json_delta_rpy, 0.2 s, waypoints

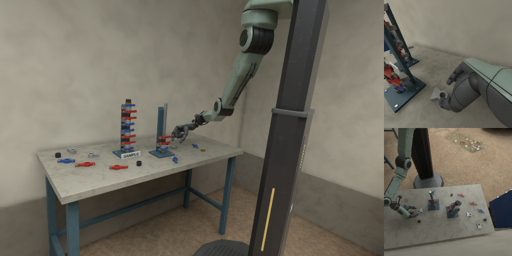R 621 -211 796, -6 61 -79, 100 10 0, 27, tips 20 24 149, 20 88 150, 8 53 89, -13 49 79. Base. Camera -264 945 1205, 54 -81 -21, -82 -57 9

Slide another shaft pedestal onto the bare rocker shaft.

{"arm": {"position": {"x": -2.0, "y": 15.0, "z": -11.1}, "thumb": {"thumb_x": 0.2, "thumb_y": -0.1, "thumb_z": 0.0}, "index": {"index_x": -0.1, "index_y": 0.0, "index_z": 0.0}, "middle": {"middle_x": -0.8, "middle_y": -0.1, "middle_z": -0.2}, "ring": {"ring_x": 0.0, "ring_y": 0.2, "ring_z": -0.5}}}
